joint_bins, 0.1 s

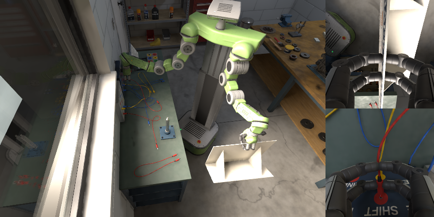R joints 57 22 31 59 127 140 24, 374 -636 111, 4 -4 -100, 70 71 0, 0, tips 18 -7 131, 18 5 131, -18 10 129, -18 -10 129. L joints 46 -18 90 45 111 158 -69, 366 492 189, 0 1 -100, 70 72 1, 0, tips 18 13 129, 18 -2 128, -18 -2 129, -18 13 129. Torso joints 707. Base. Camera 1126 437 1250, -48 -41 -78, -64 77 -1

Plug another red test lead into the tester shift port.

128 130 127 127 129 127 129 0 128 128 128 128 128 128 128 128 128 128 128 128 128 128 128 128 128 128 128 0 128 128 128 128 128 128 128 128 128 128 128 128 128 128 128 128
